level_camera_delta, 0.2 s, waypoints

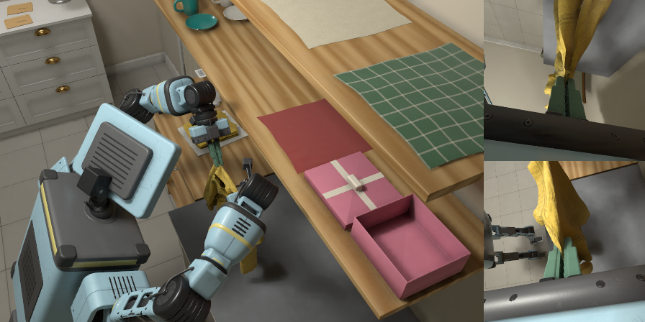R -24 1004 841, -23 82 53, 91 -1 41, 3. L -92 988 986, 23 82 -53, 92 0 40, 3. Base. Camera 1449, -2 71 71, 100 2 0

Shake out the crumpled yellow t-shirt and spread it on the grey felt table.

R499496499500500501498 L499497501500500501500 B500500500
